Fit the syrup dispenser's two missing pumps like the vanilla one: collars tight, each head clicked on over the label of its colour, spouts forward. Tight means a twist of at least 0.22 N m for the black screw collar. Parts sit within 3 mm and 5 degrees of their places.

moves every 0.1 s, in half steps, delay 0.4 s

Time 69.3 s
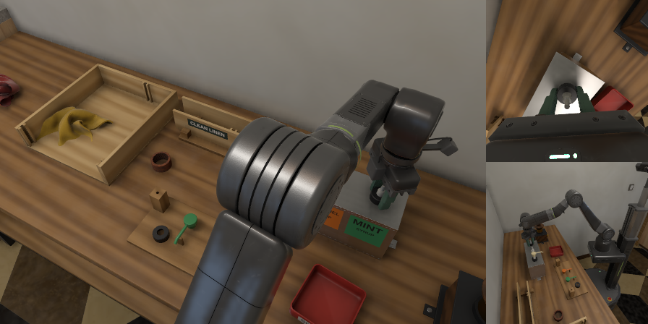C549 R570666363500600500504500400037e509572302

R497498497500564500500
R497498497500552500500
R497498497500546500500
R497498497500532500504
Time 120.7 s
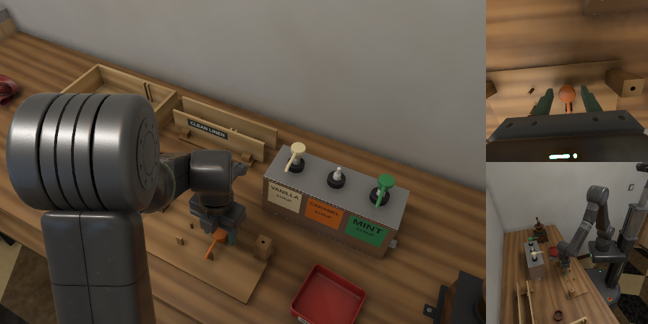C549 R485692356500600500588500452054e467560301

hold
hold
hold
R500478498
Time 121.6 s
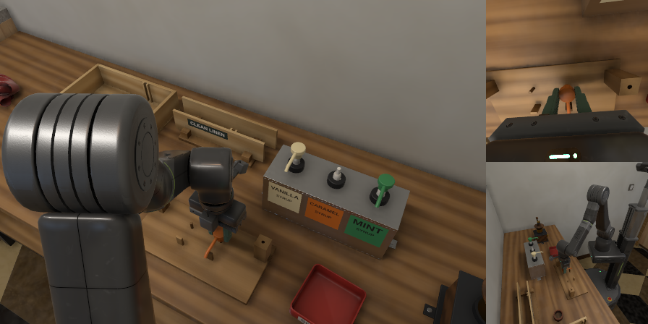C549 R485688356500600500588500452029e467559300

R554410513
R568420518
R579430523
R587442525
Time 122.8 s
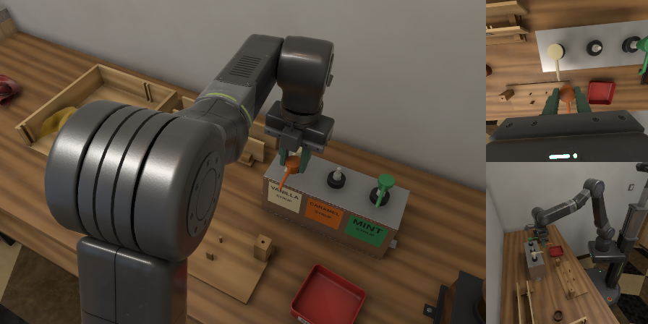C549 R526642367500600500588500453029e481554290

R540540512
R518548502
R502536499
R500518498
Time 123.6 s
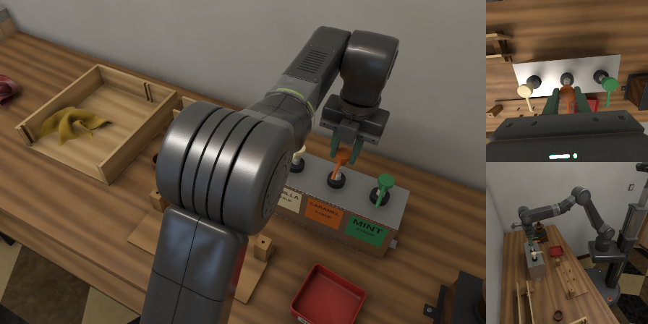C549 R549646374500600500588500453029e496566302

R499512498
R499524498
R499526498
R499522496
R499520496
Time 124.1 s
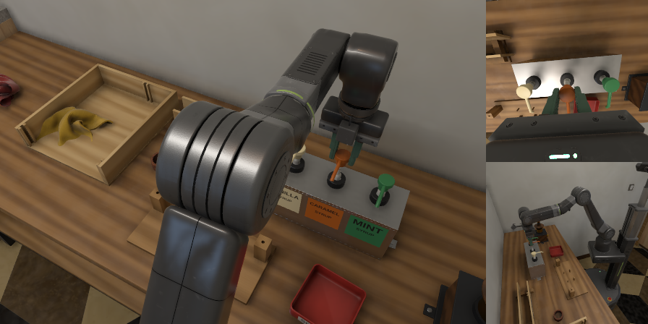C549 R549647374500600500588500453029e496566302

R500524498
R500530498
R500536498
R500536498
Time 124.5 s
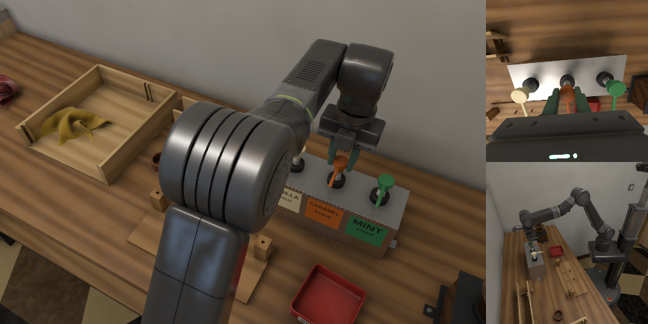C549 R549652374500600500588500453029e496566303

R500530498
R499516498
R499506498
R499500498
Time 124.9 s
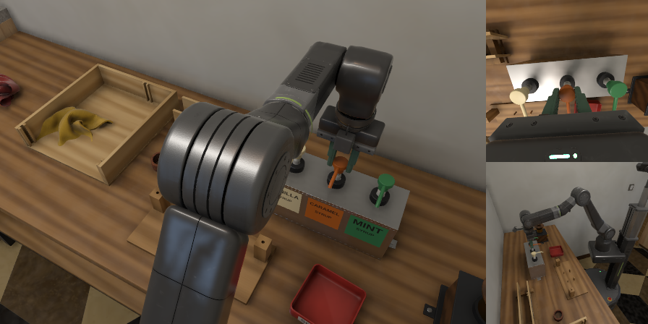C549 R549653374500600501588500453029e496567303

R499494498
hold
hold
hold
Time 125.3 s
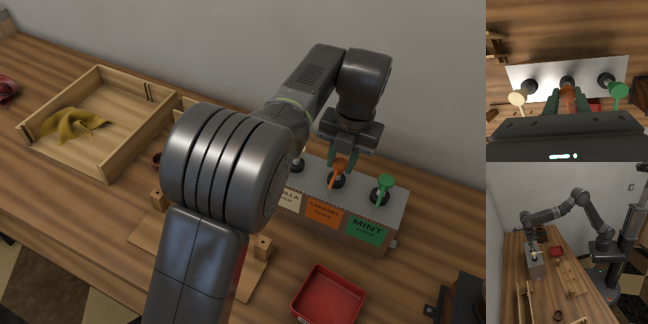C549 R549653374500600500588500453029e496567303

R500494498500500500519
hold
hold
hold
R499498496
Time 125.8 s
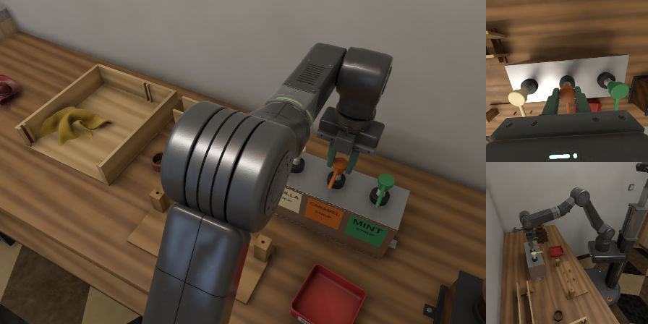C549 R549653374500600500588500453029e496567303

hold
R499488498500500500522
R499470498
R496444491
R491422479
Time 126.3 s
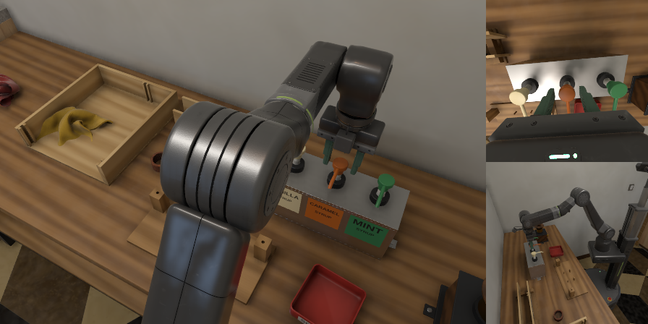C549 R549653374500600500588500453048e496567303

R481420460
R468438437
R465460432
R474476446
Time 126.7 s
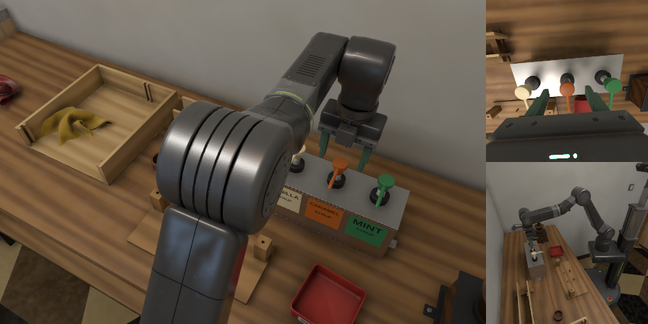C549 R549647374500600500588500453070e495565301

R485490470
R493496488
R497498495
hold
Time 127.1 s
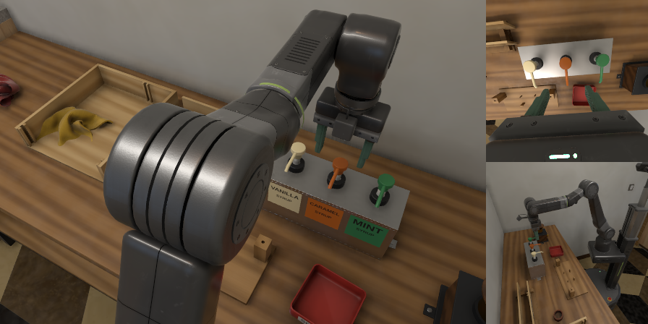C549 R543633363500600500588500453070e489555289

hold
hold
hold
hold
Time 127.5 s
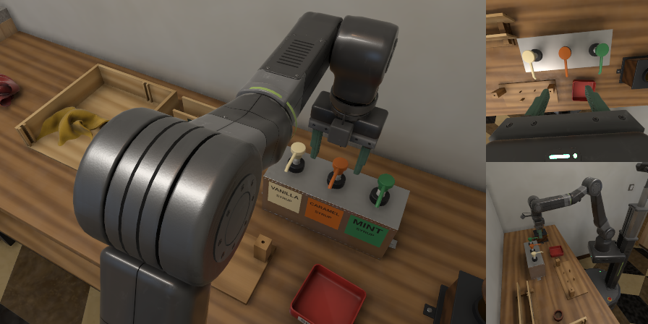C549 R541632359500600500588500453070e488553286

hold
hold
hold
hold
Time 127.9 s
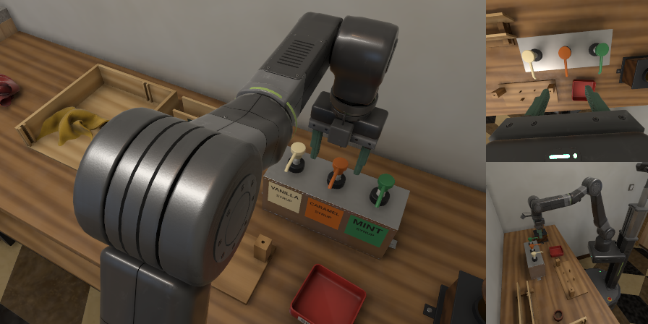C549 R541632359500600500588500453070e488553286

hold
hold
hold
hold
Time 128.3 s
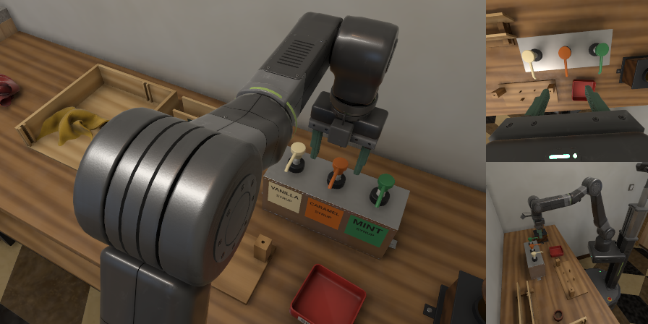C549 R541632359500600500588500453070e488553286

done
